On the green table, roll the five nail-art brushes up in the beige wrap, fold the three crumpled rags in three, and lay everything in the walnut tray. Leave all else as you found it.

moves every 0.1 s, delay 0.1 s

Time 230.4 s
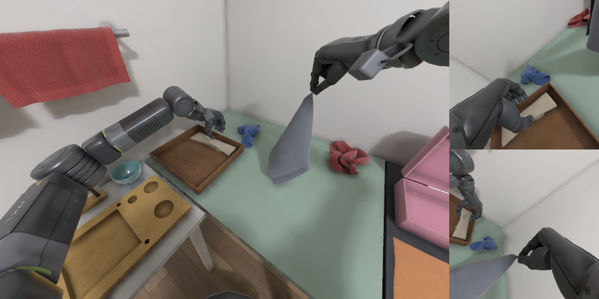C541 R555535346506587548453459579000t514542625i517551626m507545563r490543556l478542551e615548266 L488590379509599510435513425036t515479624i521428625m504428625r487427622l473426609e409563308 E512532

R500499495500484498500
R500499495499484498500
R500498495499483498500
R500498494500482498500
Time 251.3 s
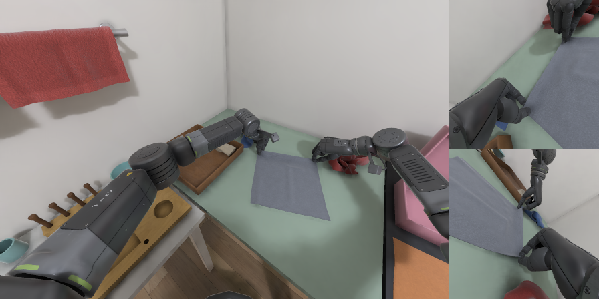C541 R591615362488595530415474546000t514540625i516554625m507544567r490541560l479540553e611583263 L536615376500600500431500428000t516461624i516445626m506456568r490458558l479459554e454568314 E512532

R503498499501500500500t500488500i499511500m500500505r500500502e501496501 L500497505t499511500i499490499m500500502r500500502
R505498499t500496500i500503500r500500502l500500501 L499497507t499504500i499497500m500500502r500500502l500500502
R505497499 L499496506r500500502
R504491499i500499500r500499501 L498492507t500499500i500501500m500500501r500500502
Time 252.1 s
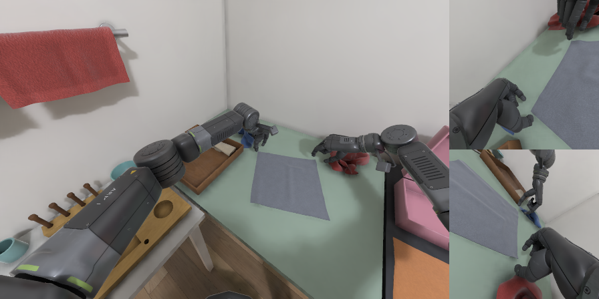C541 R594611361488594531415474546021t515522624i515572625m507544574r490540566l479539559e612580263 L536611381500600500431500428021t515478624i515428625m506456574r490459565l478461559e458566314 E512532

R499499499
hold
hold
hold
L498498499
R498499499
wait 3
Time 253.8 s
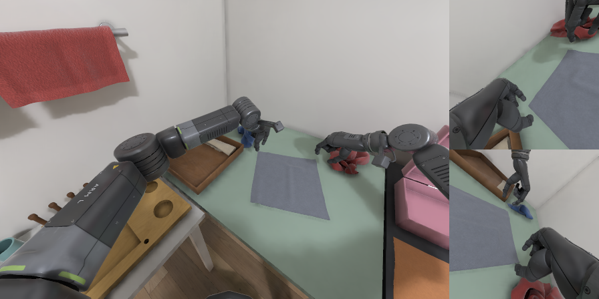C541 R590602352492597523439477576020t515522624i515572625m507544574r490540566l479539559e622578250 L533602370503600499439501421020t515478624i515428625m506457574r490460566l478461559e446562315 E512532

R489495480495516504500 L494496475499492498500
R490497480495516503500e509493485 L494497476498493498500
R490498480495517503500e508492486 L494499475498493498500
R490498480495517503500 L494499476499492498500
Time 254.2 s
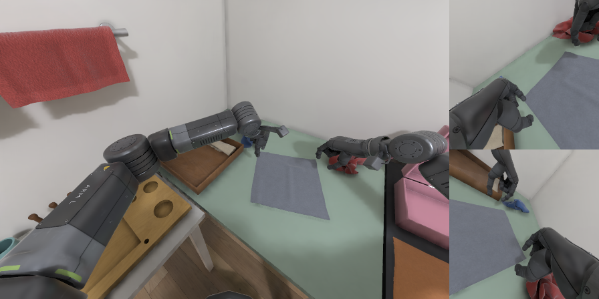C541 R586602344492598518459480589020t515522624i515572625m507544574r490540566l479539559e626576243 L531602361506600498448501415020t515478624i515428625m506457574r490460566l478461559e440563316 E512532

R490500479494517504500 L494500475499492498500
R490502479494516503500 L494501476499492499500e492501500
R490503480494516503500 L494503476498493499500e493501500
R490504480495517503500 L494504476498493498500e494503499
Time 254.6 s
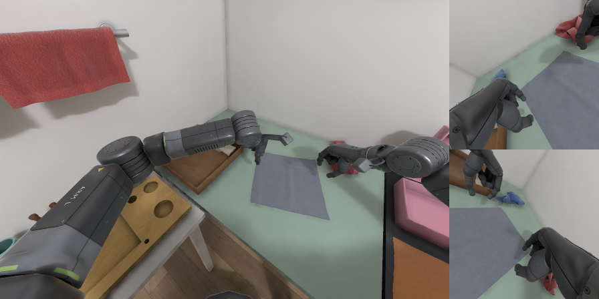C541 R583602337491599513477485596020t515522624i515572625m507544574r490540566l479539559e628575240 L530602352508600498456502410020t515478624i515428625m506457574r490460566l478461559e438564315 E512532

R491505480495517503500 L494505476499492498500e494505498
R491506481495517503500 L494506476499492498500
R492509481494517503500 L494509477499493499500
R492510483494516503500 L494510479499493499500
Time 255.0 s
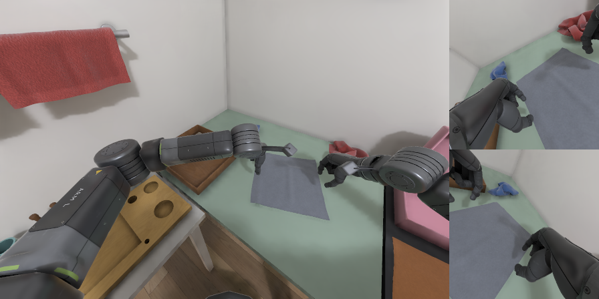C541 R580605330490599509501491600020t515522624i515572625m507544574r490540566l479539559e628575237 L528605344511599497466501406020t515478624i515428625m506457574r490460566l478461559e435565315 E512532

R493513484494516503500 L494514480499492498500
R494513486495515503500 L495514483499493498500
R496509491497510502500 L497510489499495499500
R498503496
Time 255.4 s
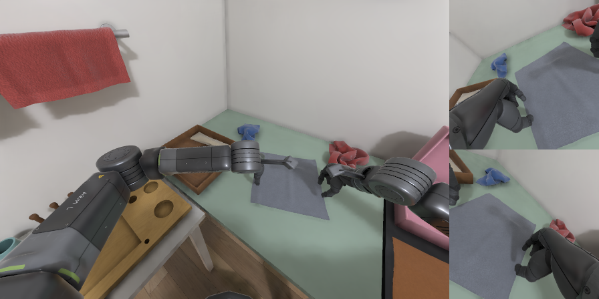C541 R578610324487599504522499598020t515522624i515572625m507544574r490540566l479539559e628577237 L526610336513599497476501403020t515478624i515428625m506457574r490460566l478461559e434570314 E512532

R499500499499501500500 L499499499
hold
hold
hold
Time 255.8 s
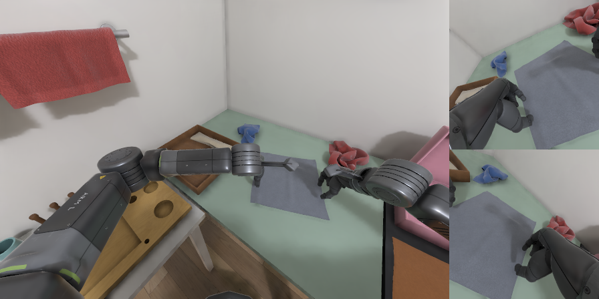C541 R577611323486599503524500597020t515522624i515572625m507544574r490540566l479539559e628578237 L526611336513599497477500403020t515478624i515428625m506457574r490460566l478461559e434571314 E512532

R498508499 L500508502
R498516499 L501517505
R498516499 L501517504
R499507500 L500508502
R499502500 L499503500
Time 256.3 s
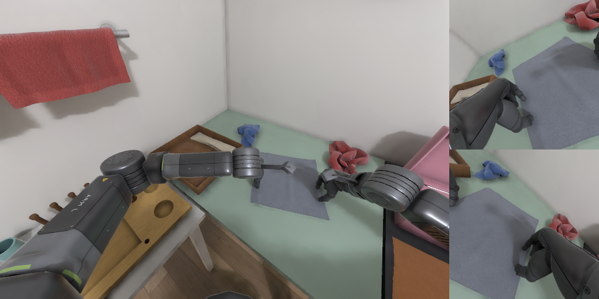C541 R577616323486599503524500597020t515522624i515572625m507544574r490540566l479539559e627580236 L527616337513599497477500403020t515478624i515428625m506457574r490460566l478461559e435573313 E512532

R499502499 L499503499
hold
Rt500501500
Rt501506499i501494499m500500499r500500499l500500499
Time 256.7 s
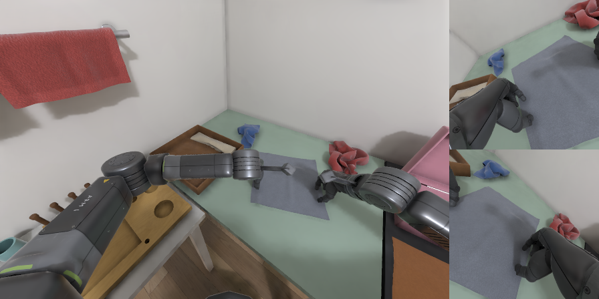C541 R577617324486599503524500597020t515523624i515572625m507544574r490540566l479539559e627580237 L527617338513599497477500403020t515477624i515428625m506457574r490460566l478461559e435574314 E512532

Rt501512498i501488498m500500497r500500497l500500497
Rt501515497i502486497l501500497
Rt500509498i501492498m500500497r500500497
Rt500503500i500498500m500500497r500500497l501501498 Li500501500
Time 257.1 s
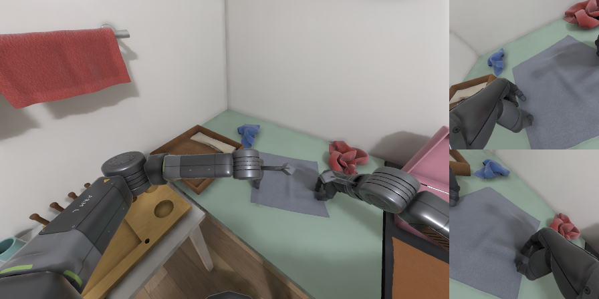C541 R577617324486599503524500597005t516532622i516561623m507544572r490540563l479539557e627580237 L527617338513599497477500403020t515478624i515428625m506457574r490460566l478461559e435574314 E512532

Rt499498501i499503501m500500497l500500498
Rt500501501i500500501m500500497r500500497l500500498 Lt500496500i500504500
Rt500503500i500497500m500500497r500501497l500500498
Ri500496499m500500497l500501498 Lt500496500i500504500
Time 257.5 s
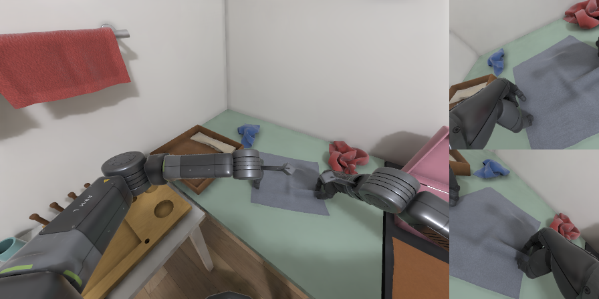C541 R577617324486599503524500597001t516536622i517560623m507544568r490540560l479540554e627580237 L527617338513599497477500403018t515477624i515430625m506457574r490460566l478461559e435574314 E512532

Rt500504499i500495499m500500497r500501498l500501498 Lt500496500i500505500
Rt500504499m500500497r500501498l500501498 Lt500496500
Rm500501498 Lt500496500i500505500
Ri500497500r500501499l500501499 Lt500496500i500505500
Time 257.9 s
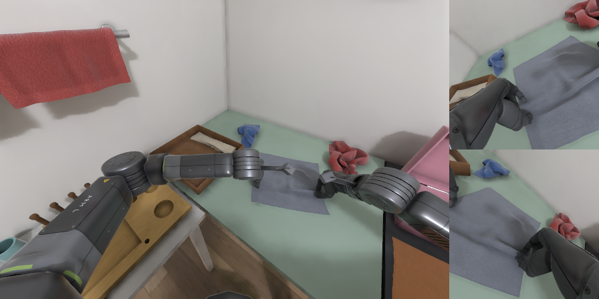C541 R577617324486599503524500597000t516539622i516555623m507544564r490541557l478541552e627580237 L527617338513599497477500403012t515473624i515435625m506457574r490460566l478461559e435574314 E512532

Rt500503499r500501499 Lt500495500i500505500
Rt500504499 Li501506500
Rt500505499i501496499r499501499 Lt500495500i501506500
Lt500495500i501506500
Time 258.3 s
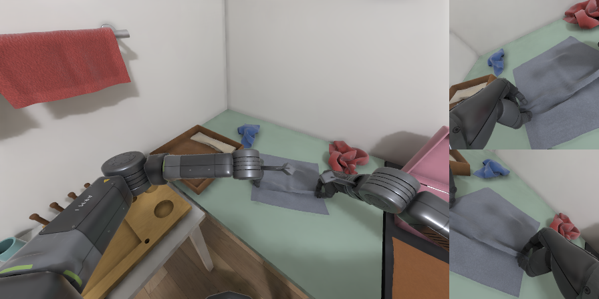C541 R577617324486599503524500597000t516539622i516555623m507545563r490542556l478542551e627580237 L527617338513599497477500403006t515469625i515439626m506457574r490460566l478461559e435574314 E512532

Lt500495500i501506500
Rt500505499 Lt499495500i500506500
Ri500495499 Lt499495500i500506499
Lt500494500i501507498
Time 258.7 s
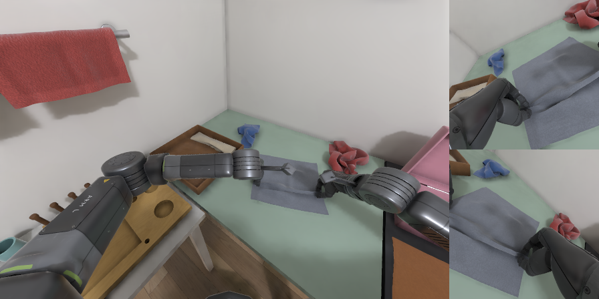C541 R577617324486599503524500597000t516540623i517555624m507545563r489543556l478542551e627580237 L527617338514599497477500403000t515464625i516446626m506457574r490460566l478461559e435574314 E512532

Rt500506498i501494498 Lt500493499
Rt500507498 Lt500494498
Ri501494498 Lt500489497i501509497m500500499r500500498l501500499
Lt501484495i502513495m500500497r500500497l501500497
hold
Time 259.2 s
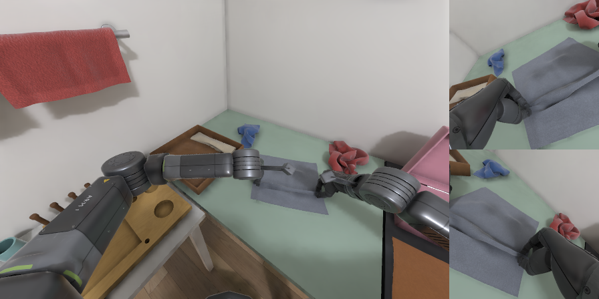C541 R577617324486599503524500597000t516540623i517555624m507545563r489543556l478542551e627580237 L527617338514599497477500403000t515463625i517449625m506457573r490460564l479461558e435574314 E512532

Lm500500497r500500497l501500497
Lm500500497r500500497l501499497
Lm500500497
Lm500500497r500500497l500500498
Lm500500497l500500498
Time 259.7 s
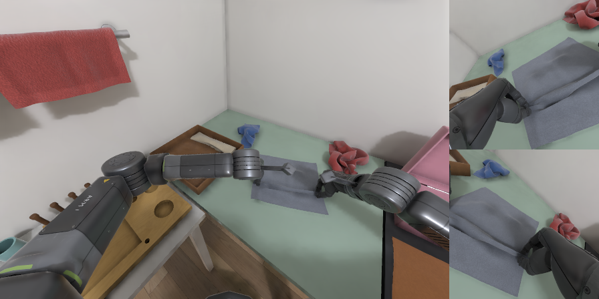C541 R577617324486599503524500597000t516540623i516555624m507545563r489543556l478542551e627580237 L527617338514599497477500403000t515463625i517449626m506456568r490460561l479460554e435574314 E512532

Lm500500497r500499497l500500498
Lm500500497l500499498
hold
Lm500499498r499499499l500499499
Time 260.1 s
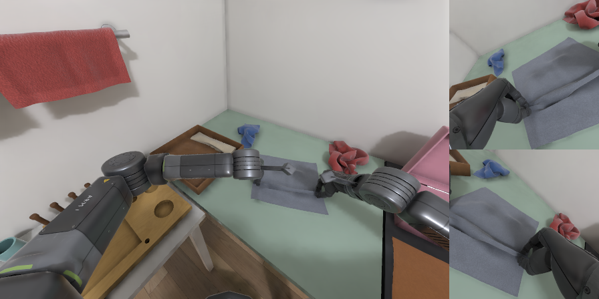C541 R577617324486599503524500597000t516540623i516555624m507545563r489543556l478542551e627580237 L527617338514599497476500403000t515463625i517449626m506456565r491459558l479460552e435574314 E512532

Ll500499499
Lm500499499r499499499
Lr500499499
Lr500498499l500499500
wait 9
Rt501513495i502488495 Lt502480492i504520491
R499499500t501517493i503484493 L499500500t502475490i505524489
hold
R499498500i503484493
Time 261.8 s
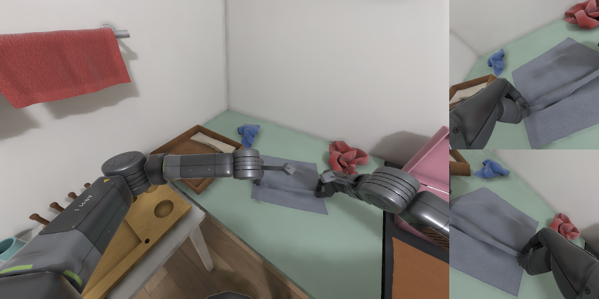C541 R577617324486599503524500597000t516540623i517554624m507545563r489543556l478542551e627580237 L527617338513599497477500403000t515463625i517449625m506455563r490457556l478458551e435574314 E512532

R499497499t501517493 L498499499
L498498499
R499495499 L499496499
R499493499 L499494499e500494502
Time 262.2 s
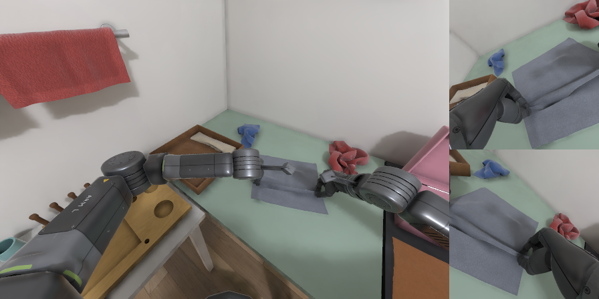C541 R577616323486599503524500597000t517540623i518554624m507545563r489543556l478542551e627580237 L527616338513599497477500403000t515463625i517449625m506455563r490457556l478458551e435574313 E512532

R499489500 L499489499
R499485500 L499485499
R499480499 L499479499
R499478499 L499478499
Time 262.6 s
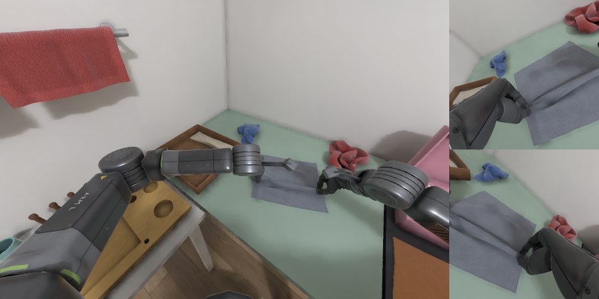C541 R577612323486599503524500597000t517540623i518555624m507545563r489543556l478542551e627579237 L527612337513599497477500403000t515463625i517449625m506455563r490457556l478458551e435571314 E512532

R499483499 L499483500
hold
hold
hold
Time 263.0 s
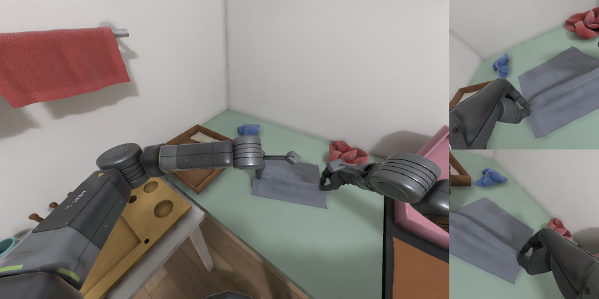C541 R577607323486599503524500597000t517540623i518555624m507545563r489543556l478542551e628577238 L527607337513599497477500403000t515463625i517449625m506455563r490457556l478458551e435568315 E512532

hold
hold
R499499500 L500499499
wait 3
R499490498e502493501 L498490498
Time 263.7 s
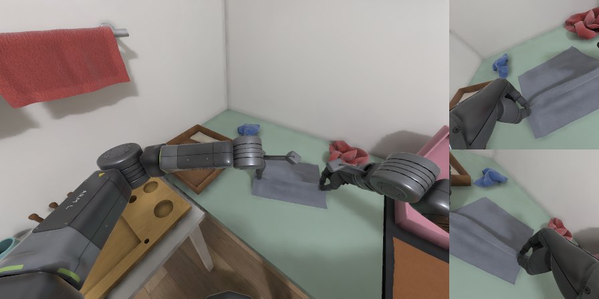C541 R577607323486599503524500597000t517540623i518555624m507545563r489543556l478542551e627577239 L527607337513599497477500403000t515463625i517449625m506455563r490457556l478458551e435568315 E512532

R499481496 L498481496
R498472494 L498472494
R496469492 L497469492e501482502
R496467490 L497467491
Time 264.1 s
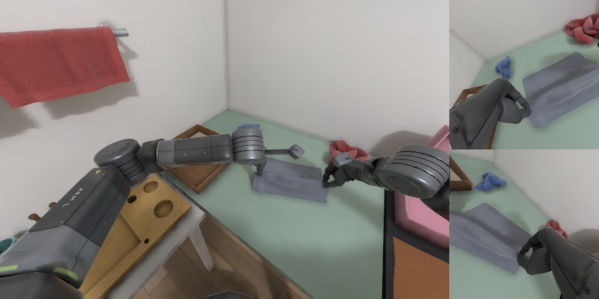C541 R577600322486599503524500597000t517540623i518555624m507545563r489543556l478542551e628574239 L527600336513599497477500403000t515463625i517449625m506455563r490457556l478458551e435565315 E512532

R497467489 L496467490
R497468489 L497469489
R497469490 L497470489
R496471491 L497471490
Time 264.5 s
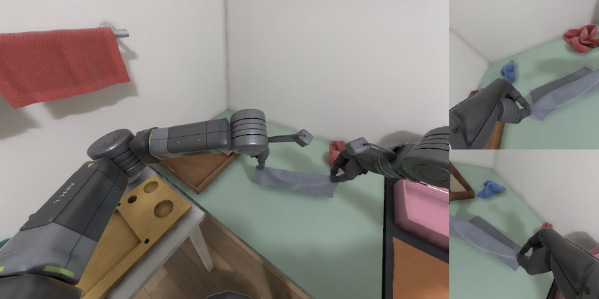C541 R576586318486599503524500597000t517540623i518554624m507545563r489543556l478542551e629569241 L526586332514599497477500403000t515463625i517449625m506455563r490457556l478458551e436557316 E512532

R496474492 L497473491
R497478493 L497479493
R498482495 L498483495
R499487498 L499488498
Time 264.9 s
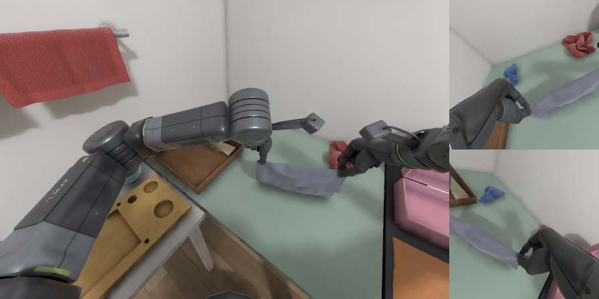C541 R575577315487599503524500597000t517540623i518554624m507545563r489543556l478542551e629566243 L525578329513599497477500403000t515463625i517449625m506455563r490457556l478458551e437553316 E512532

R499492501 L499491501
R500496504 L500496505e499495500
R501500507 L500500507
R502504510 L501504510
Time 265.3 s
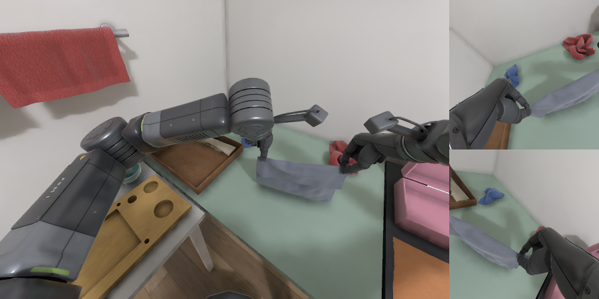C541 R575576317486599503524500597000t517540623i518555624m507545563r489543556l478542551e628565244 L525576331513599497476500403000t515463625i517449625m506455563r490457556l478458551e437551316 E512532

R502507513 L502507513
R503509516 L503510516
R503511518 L504511518
R504513520 L504513520
